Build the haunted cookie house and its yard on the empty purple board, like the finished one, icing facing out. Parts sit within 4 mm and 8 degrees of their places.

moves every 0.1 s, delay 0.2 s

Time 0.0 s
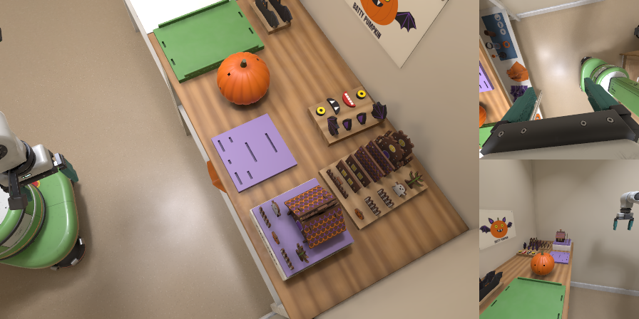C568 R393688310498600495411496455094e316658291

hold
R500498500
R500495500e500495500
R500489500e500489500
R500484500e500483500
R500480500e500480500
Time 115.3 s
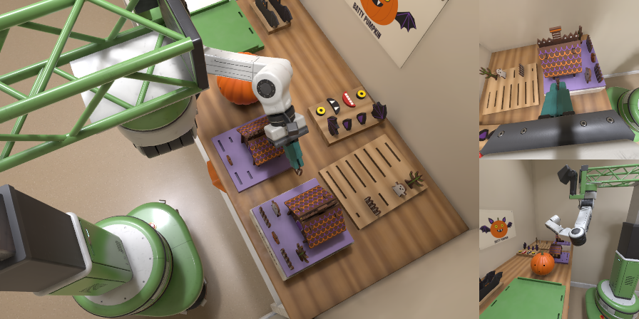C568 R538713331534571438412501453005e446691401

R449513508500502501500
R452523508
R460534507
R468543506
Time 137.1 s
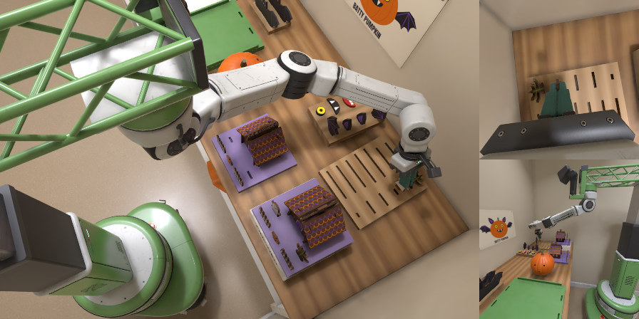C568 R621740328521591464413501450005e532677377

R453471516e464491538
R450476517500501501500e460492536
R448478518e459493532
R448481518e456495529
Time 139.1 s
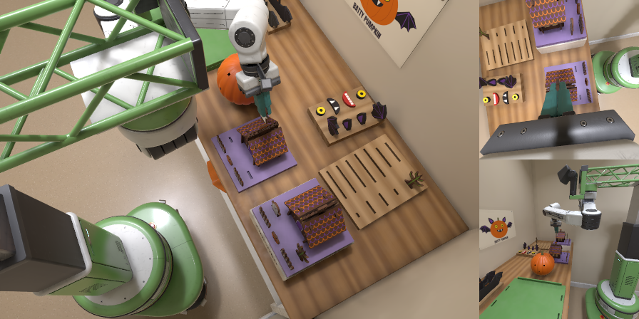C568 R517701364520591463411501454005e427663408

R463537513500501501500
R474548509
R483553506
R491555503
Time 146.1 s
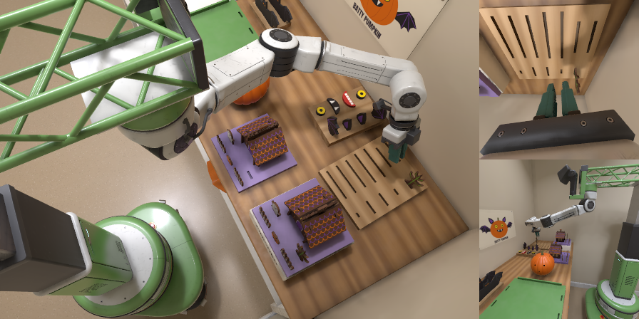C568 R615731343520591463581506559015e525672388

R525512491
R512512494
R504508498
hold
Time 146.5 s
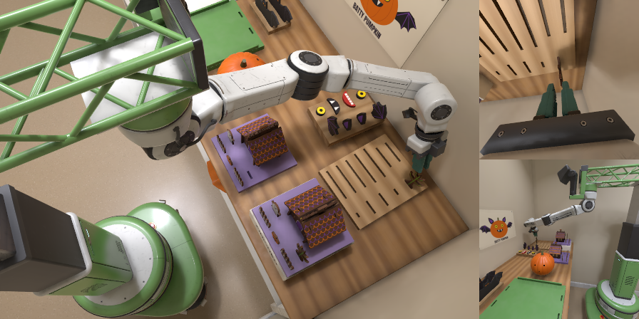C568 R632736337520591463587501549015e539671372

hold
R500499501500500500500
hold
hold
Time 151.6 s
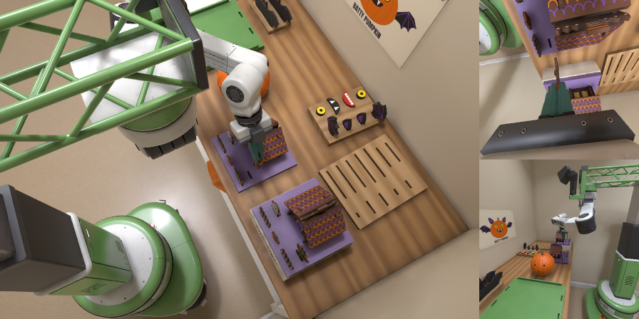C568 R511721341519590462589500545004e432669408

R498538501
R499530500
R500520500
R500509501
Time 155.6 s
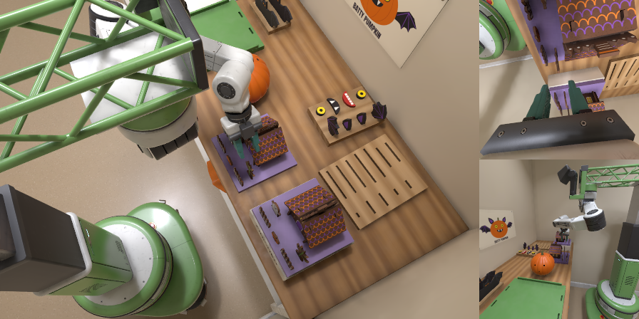C568 R506721345519591462590500544041e422664405

R501477497
R501485498
R501492499
hold
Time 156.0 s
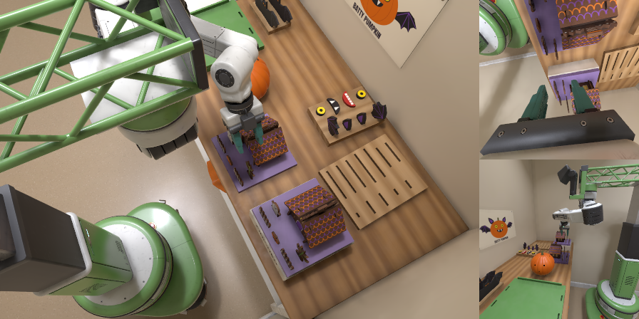C568 R507709344519591462590500544047e425656408

hold
hold
hold
hold
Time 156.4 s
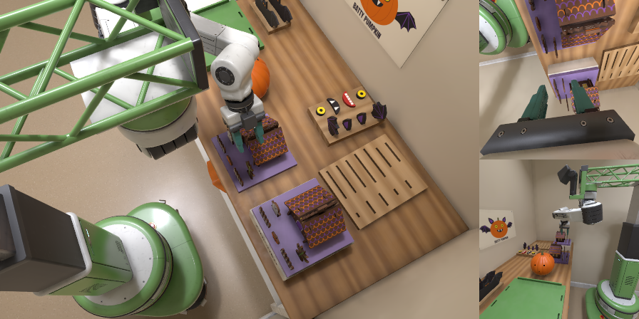C568 R507707344519591462590500544047e425655409

hold
hold
hold
hold
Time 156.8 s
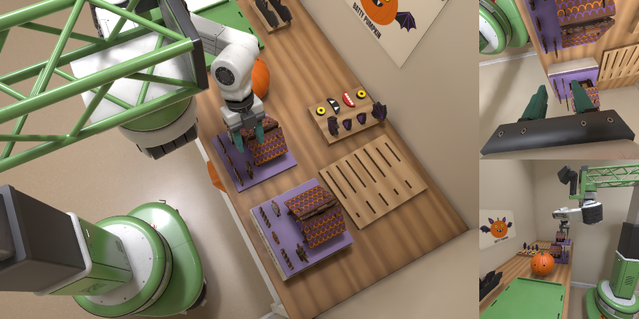C568 R507707344519591462590500544047e425656409

hold
hold
hold
hold
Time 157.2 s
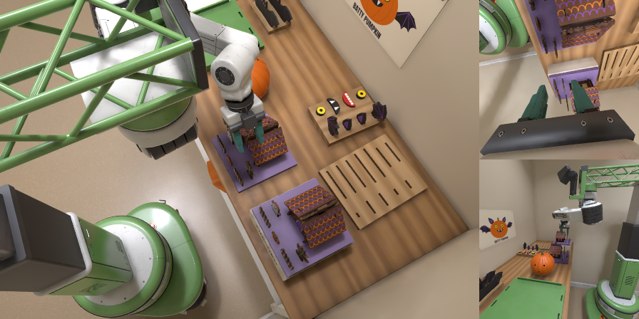C568 R507707344519591462590500544047e425656409

done
